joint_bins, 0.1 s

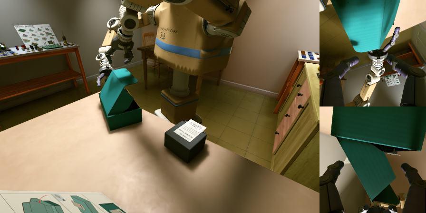R joints 74 46 -119 91 9 35 -37, 395 -101 123, 6 95 -30, -99 2 -13, 120, tips 0 -68 146, 0 68 147. L joints 110 15 -101 110 -42 4 8, 357 -52 253, 10 -59 -80, 99 -2 14, 56, tips 0 37 146, 0 -36 146. Torso joints 546. Base. Camera 543 675 465, -42 -73 -54, -87 49 2

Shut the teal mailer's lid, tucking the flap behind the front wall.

127 128 128 127 129 128 126 242 128 128 128 128 128 128 128 128 128 128 128 128 128 114 128 128 128 128 128 128 128 128 128 128
